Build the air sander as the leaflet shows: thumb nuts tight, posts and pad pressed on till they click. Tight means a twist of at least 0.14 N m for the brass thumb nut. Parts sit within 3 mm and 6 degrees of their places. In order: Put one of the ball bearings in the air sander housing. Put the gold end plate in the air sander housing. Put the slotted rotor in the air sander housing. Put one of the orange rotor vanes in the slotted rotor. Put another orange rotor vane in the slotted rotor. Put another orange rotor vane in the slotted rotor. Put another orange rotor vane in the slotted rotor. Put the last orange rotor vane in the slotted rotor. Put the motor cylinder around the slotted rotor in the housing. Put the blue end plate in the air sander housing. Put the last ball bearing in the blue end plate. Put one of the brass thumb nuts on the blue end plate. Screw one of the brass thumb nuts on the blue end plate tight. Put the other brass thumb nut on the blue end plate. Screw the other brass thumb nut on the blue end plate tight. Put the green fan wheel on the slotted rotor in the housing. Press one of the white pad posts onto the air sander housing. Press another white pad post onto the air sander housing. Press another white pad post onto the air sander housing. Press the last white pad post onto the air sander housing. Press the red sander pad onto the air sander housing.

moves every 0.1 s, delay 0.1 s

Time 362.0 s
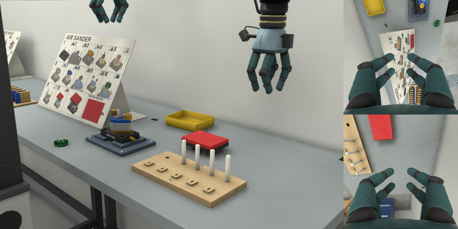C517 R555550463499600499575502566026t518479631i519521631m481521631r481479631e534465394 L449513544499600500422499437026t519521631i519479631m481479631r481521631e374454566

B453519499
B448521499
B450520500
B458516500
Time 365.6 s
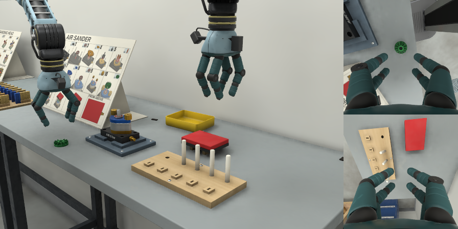C517 R526549451499600499575501566026t518479631i519521631m481521631r481479631e507465383 L419581491499600500414500450052t519534631i519466631m481466631r481534631e382488546

L499512501
hold
L498502501500500500500
hold
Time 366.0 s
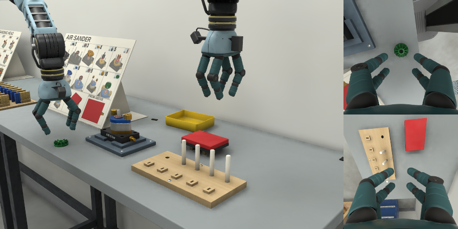C517 R526549451499600499575501566026t518479631i519521631m481521631r481479631e507465383 L419584491500600500413500450052t519534631i519466631m481466631r481534631e382489545

hold
L499499500
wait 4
L498506500
L498512500500499500500
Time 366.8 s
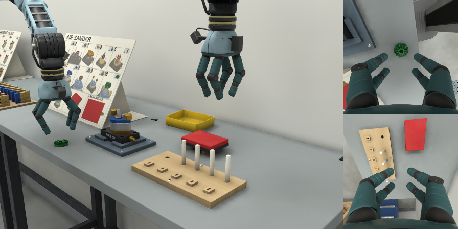C517 R526549451499600499575501566026t518479631i519521631m481521631r481479631e507465383 L419584491500600500413500450052t519534631i519466631m481466631r481534631e382489545

L498518500500498500500
L498519500
L498517500
L498512500
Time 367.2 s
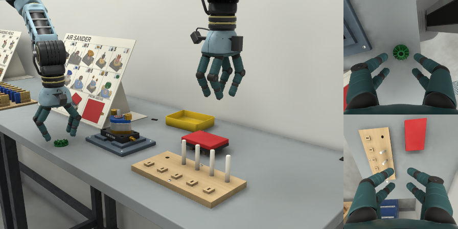C517 R526549451499600499575501566026t518479631i519521631m481521631r481479631e507465383 L419590491500600500414500449052t519534631i519466631m481466631r481534631e382493543

L498507500
L499503500
hold
hold
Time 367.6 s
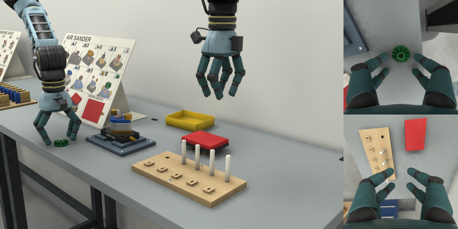C517 R526549451499600499575501566026t518479631i519521631m481521631r481479631e507465383 L419592491500600500414500448052t519534631i519466631m481466631r481534631e382494543

hold
L499500500
L499501500499499499500
L499503500
L499503500
L498503500
L498503500
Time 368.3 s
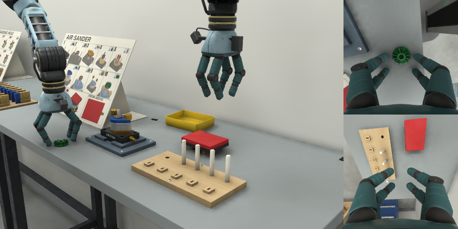C517 R526549451499600499575501566026t518479631i519521631m481521631r481479631e507465383 L419592491501600499415500448052t519534631i519466631m481466631r481534631e382494543

L498503500
L499500500
hold
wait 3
Lm500499500
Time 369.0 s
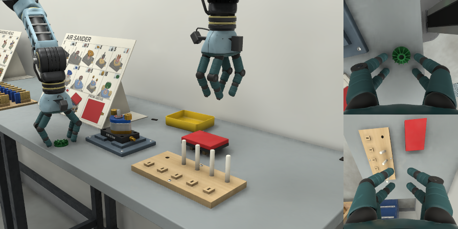C517 R526549451499600499575501566026t518479631i519521631m481521631r481479631e507465383 L419593491501600499415500448052t519534631i519466631m481466631r481534631e382494543

hold
L498499500r500500501
Lt500491500i500510500m500509500r500491500
Lt500488500i500512500m500512500r500488500
Lt500488500i500512500m500512500r500488500
Lt500497499i500505499m500505499r500495499
Lt500496498i500509497m500507498r500493498
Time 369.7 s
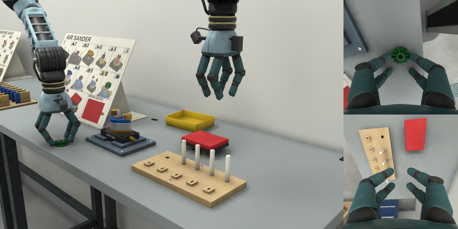C517 R526549451499600499575501566026t518479631i519521631m481521631r481479631e507465383 L419592491501600499415500448035t519525631i519473632m481477631r481523631e382494543

Lt500492497i500515495m500511496r500489496
hold
Lt500489498i500516496m500509497r500491497
hold
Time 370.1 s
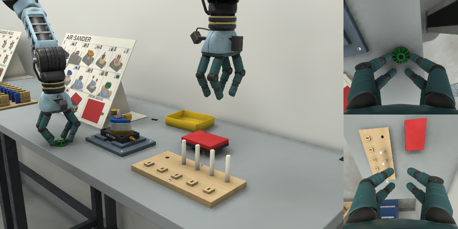C517 R526549451499600499575501566026t518479631i519521631m481521631r481479631e507465383 L419592491501600499415500448034t519525630i519475631m481486628r481514628e382494543

hold
Lm500501500r500499500
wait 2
L499494500
L499486500
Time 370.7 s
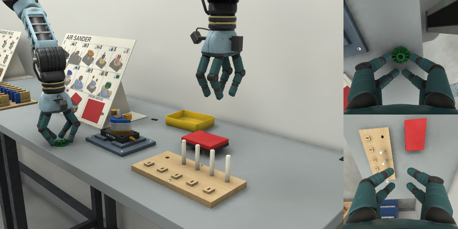C517 R526549451499600499575501566026t518479631i519521631m481521631r481479631e507465383 L419592491501600499415500448034t519524631i519475631m481490627r481510627e382494543

L500472500
L502460500
L506449499500501501500
L511443500
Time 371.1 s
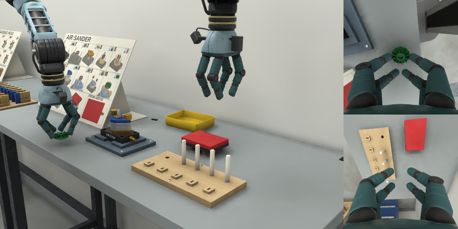C517 R526549451499600499575501566026t518479631i519521631m481521631r481479631e507465383 L420583491501600499415501448034t519524631i519475631m481490627r481510627e381488546

L520446500
L529456501501501501500
L540468502501502501500
L550478502
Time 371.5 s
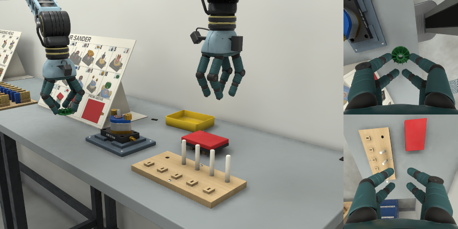C517 R526549451499600499575501566026t518479631i519521631m481521631r481479631e507465383 L427567492500600500414500449034t519524631i519475631m481490627r481510627e386480547

L558484503500502500500
L562487503
L560490503
L553495503500501499500
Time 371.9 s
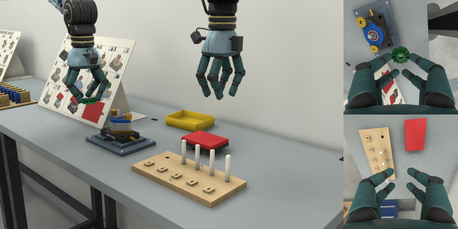C517 R526549451499600499575501566026t518479631i519521631m481521631r481479631e507465383 L446562493499600500413499450034t519524631i519475631m481490627r481510627e396479541

L540504502
L527513502
L514517501
L505516501
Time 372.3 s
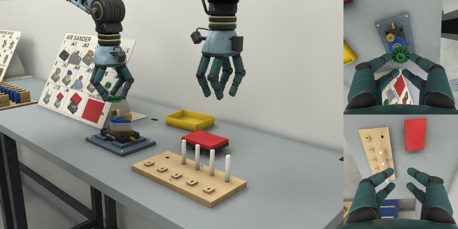C517 R526549451499600499575501566026t518479631i519521631m481521631r481479631e507465383 L459563493499600500413499451034t519524631i519475631m481490627r481510627e403481536

L500511500
hold
hold
hold
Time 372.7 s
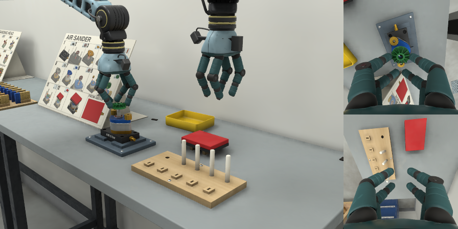C517 R526549451499600499575501566026t518479631i519521631m481521631r481479631e507465383 L460567493500600500413500451034t519524631i519475631m481490627r481510627e403482535

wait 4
L498500501
L498501501499500499500
L497501501498500498500
L497502501
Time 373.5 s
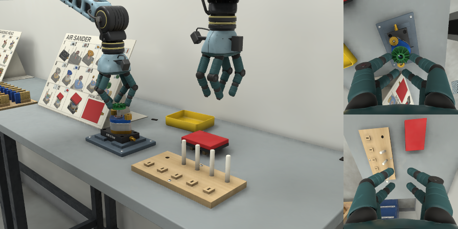C517 R526549451499600499575501566026t518479631i519521631m481521631r481479631e507465383 L460567494500600500413500451034t519524631i519475631m481490627r481510627e402482535

L498503501
L498505500
L499506500
L499507500
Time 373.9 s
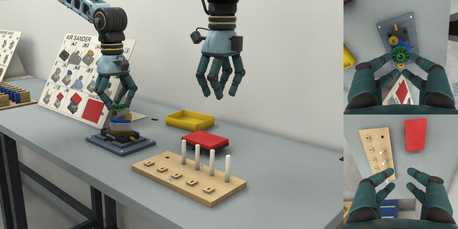C517 R526549451499600499575501566026t518479631i519521631m481521631r481479631e507465383 L460568494501600499413500451034t519524631i519475631m481490627r481510627e402483536

L499507500
L498507500
L498507500
L498506500
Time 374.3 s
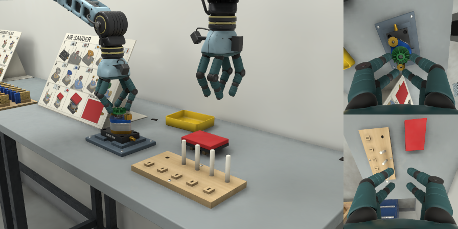C517 R526549451499600499575501566026t518479631i519521631m481521631r481479631e507465383 L460571494501600499413501451034t519524631i519475631m481490627r481510627e402484535

L499505500
hold
L499499500
hold
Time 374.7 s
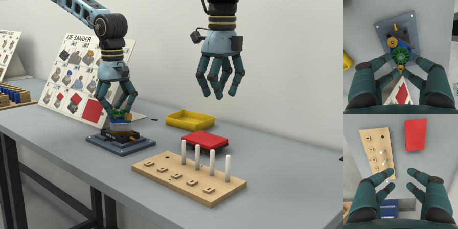C517 R526549451500600499575501566026t518479631i519521631m481521631r481479631e507465383 L460572494501600499413501451034t519524631i519475631m481490627r481510626e402485534

hold
hold
hold
hold
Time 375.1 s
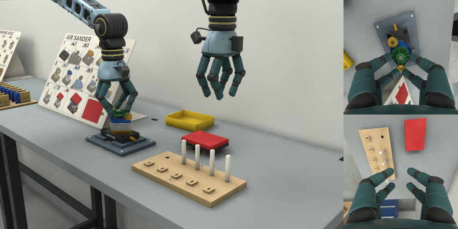C517 R526549451499600499575501566026t518479631i519521631m481521631r481479631e507465383 L460571494501600499413501451034t519524631i519475631m481490627r481510627e402485535

hold
L499500500
L499500501
L498500501
L497500500
L497500499
L498500499
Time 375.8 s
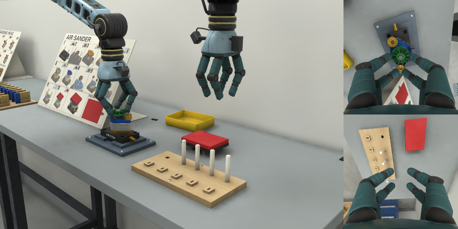C517 R526549451499600499575501566026t518479631i519521631m481521631r481479631e507465383 L460572494501600499413501451034t519524631i519475631m481489627r481510627e402485535

L499500499
L500501499
L500501500
hold
L499502499
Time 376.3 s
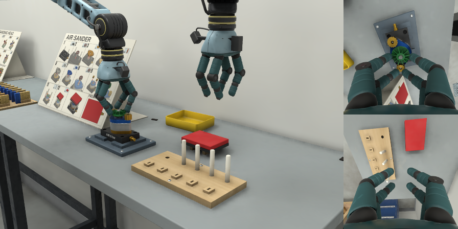C517 R526549451500600499575501566026t518479631i519521631m481521631r481479631e507465383 L460572494501600499413501451034t519524631i519475631m481490627r481510627e402485534

L498503499
hold
hold
L499500500
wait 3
L499500500
hold
hold
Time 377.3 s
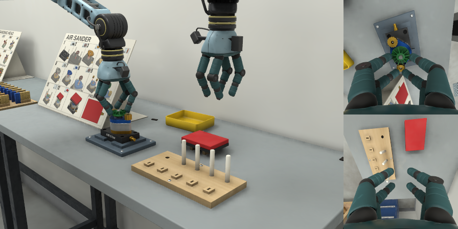C517 R526549451499600499575501566026t518479631i519521631m481521631r481479631e507465383 L460572494501600499413500451034t519524631i519475631m481490627r481510627e402485535

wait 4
L500500500
hold
L499501501
hold
hold
L498501500
L499502500
L499503500
hold
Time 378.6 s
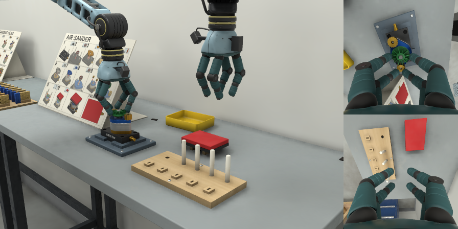C517 R526549451499600499575501566026t518479631i519521631m481521631r481479631e507465383 L460572494501600499413500451034t519525631i519475631m481490627r481511627e402485534

hold
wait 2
L499501499
L499500499
L500500499
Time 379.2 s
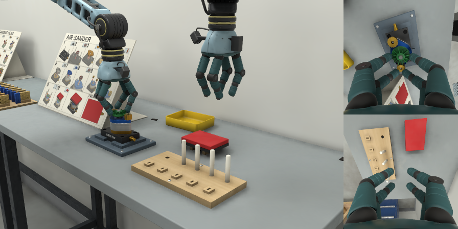C517 R526549451499600499575501566026t518479631i519521631m481521631r481479631e507465383 L460572494501600499413500451034t519525631i519475631m481490627r481511626e402485534

L500500501
L499500501
L497500501
L497501500
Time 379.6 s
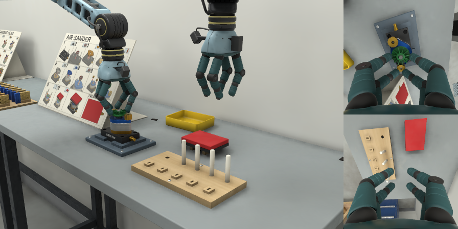C517 R526549451499600499575501566026t518479631i519521631m481521631r481479631e507465383 L460572494501600499413500451034t519525631i519475631m481490627r481511627e402485535

L497501499
L498501499
L500501498
L500502499
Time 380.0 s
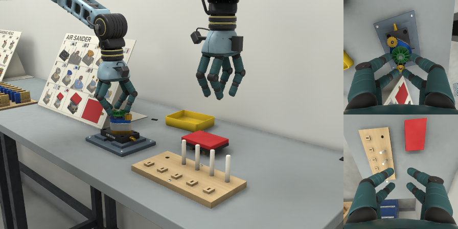C517 R526549451499600499575501566026t518479631i519521631m481521631r481479631e507465383 L460572494501600499413501451034t519525631i519475631m481489627r481510627e402485535

L499502499
L499502499499501500500
hold
hold
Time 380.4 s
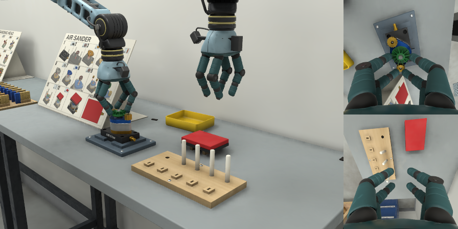C517 R526549451499600499575501566026t518479631i519521631m481521631r481479631e507465383 L460572494501600499412500452034t519525631i519475631m481489627r481510626e402485534

hold
L498496499
L498490499
L499485499
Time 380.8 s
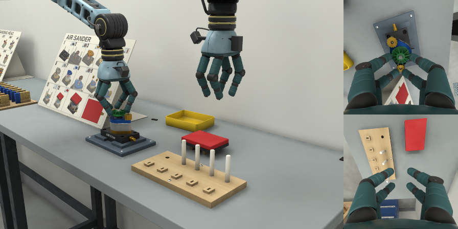C517 R526549451499600499575501566026t518479631i519521631m481521631r481479631e507465383 L460571493501600498412500452034t519525631i519475631m481489627r481510627e402484535

L499485500
L498489500
L498494500
hold
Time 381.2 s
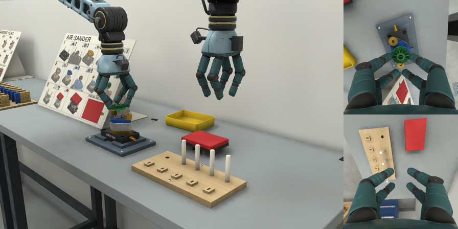C517 R526549451499600499575501566026t518479631i519521631m481521631r481479631e507465383 L460567493501600498412500452034t519525631i519475631m481489627r481510627e402482536

hold
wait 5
L499500500
L499501500
L499502500
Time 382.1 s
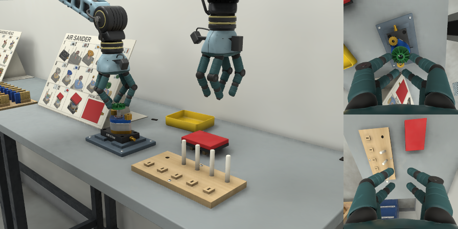C517 R526549451499600499575501566026t518479631i519521631m481521631r481479631e507465383 L460567494501600498412500452034t519525631i519475631m481489627r481510627e402482536

L499503500
L499505500
L498506500
L498507500501500500500
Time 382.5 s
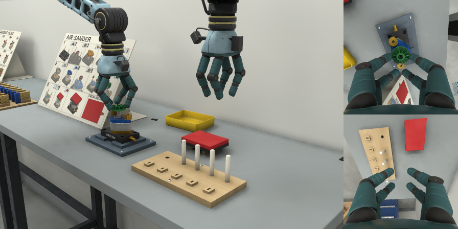C517 R526549451499600499575501566026t518479631i519521631m481521631r481479631e507465383 L460569493501600498412500452034t519525631i519475631m481490627r481510627e402483535

L498507500
L499507500
L499507500
L499506500
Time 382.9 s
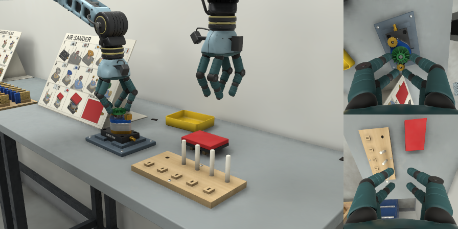C517 R526549451499600499575501566026t518479631i519521631m481521631r481479631e507465383 L460571494501600499412500452034t519525631i519475631m481490627r481510627e402484534

L498505500
L499499500i500517495
hold
hold
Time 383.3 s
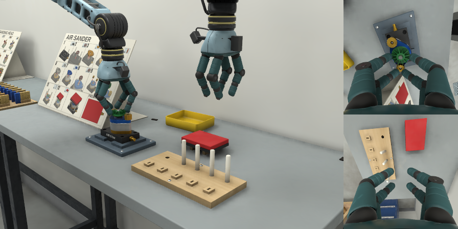C517 R526549451499600499575501566026t518479631i519521631m481521631r481479631e507465383 L460571494501600499412500452034t519525631i519475631m481489627r481510626e402485534

hold
hold
hold
L498500500
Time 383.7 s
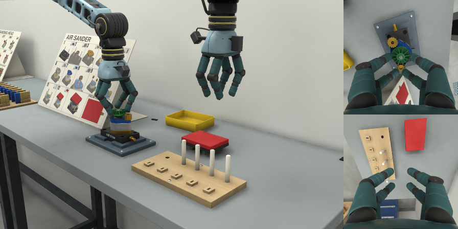C517 R526549451499600499575501566026t518479631i519521631m481521631r481479631e507465383 L460571494501600499412500452034t519525631i519475631m481489627r481510627e402484534

hold
L497500500
hold
L498500499
L500500499
L500500500
hold
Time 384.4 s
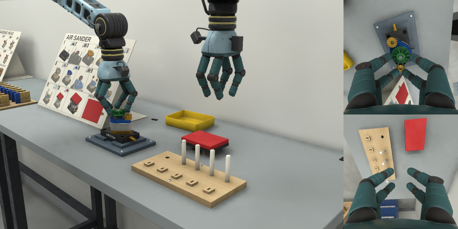C517 R526549451499600499575501566026t518479631i519521631m481521631r481479631e507465383 L460571493501600499412500452034t519525631i519475631m481489627r481510627e402485534

L499500501
L498500501
L497500500
hold
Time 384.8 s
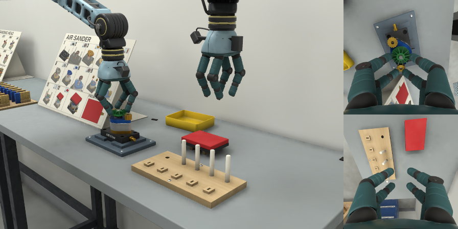C517 R526549451499600499575501566026t518479631i519521631m481521631r481479631e507465383 L460571494501600499412500452034t519525631i519475631m481489627r481510627e402485534

L498501500499500500500
L499502500
L499503500
hold
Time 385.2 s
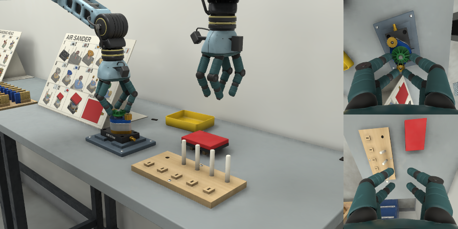C517 R526549451499600499575501566026t518479631i519521631m481521631r481479631e507465383 L460572494501600498412500452034t519525631i519475631m481490627r481510627e402485534

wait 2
L498502500
L498500500
hold
L498500499
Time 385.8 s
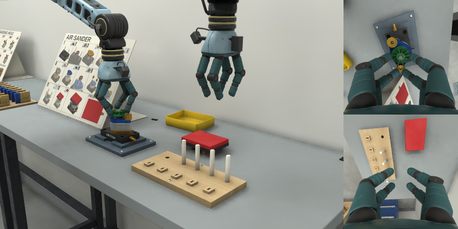C517 R526549451499600499575501566026t518479631i519521631m481521631r481479631e507465383 L460572494501600498412500452034t519525631i519475631m481490627r481510627e402485534

hold
L499500500
hold
L499500501
hold
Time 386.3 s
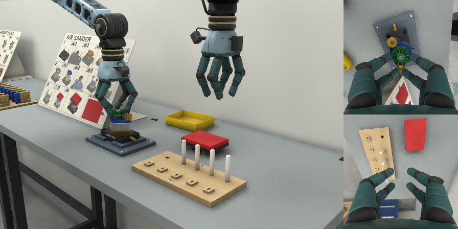C517 R526549451499600499575501566026t518479631i519521631m481521631r481479631e507465383 L460572494501600498412500452034t519525631i519475631m481490627r481510627e402485534

L498501500
hold
L498502500
L499502500
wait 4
L499501499
L499500499
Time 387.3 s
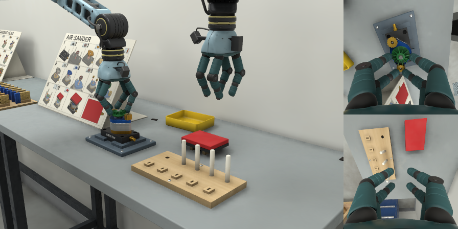C517 R526549451499600499575501566026t518479631i519521631m481521631r481479631e507465383 L460572494501600498412500452034t519525631i519475631m481490627r481510627e402485534

L499500500
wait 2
L498500500500500499500
hold
L498501499
hold
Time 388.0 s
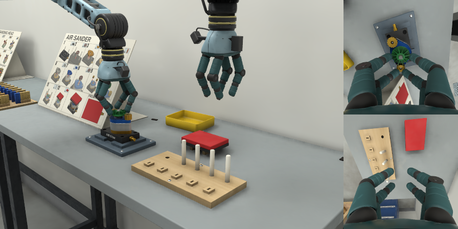C517 R526549451499600499575501566026t518479631i519521631m481521631r481479631e507465383 L460572494501600498412500452034t519525631i519475631m481490627r481510627e402485535

L499501499
L499502500
L499503500
hold
hold
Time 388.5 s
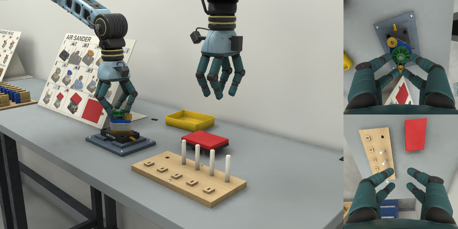C517 R526549451500600499575501566026t518479631i519521631m481521631r481479631e507465383 L460572494501600498412500452034t519525631i519475631m481490627r481510627e402485534

hold
L499502500
L499500501
L499499501
L498499501
L497500499
L498500498
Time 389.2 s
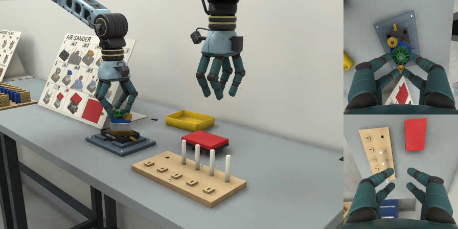C517 R526549451499600499575501566026t518479631i519521631m481521631r481479631e507465383 L460571494501600498412500452034t519525631i519475631m481490627r481511627e402485535

hold
L500500499
hold
L500500501
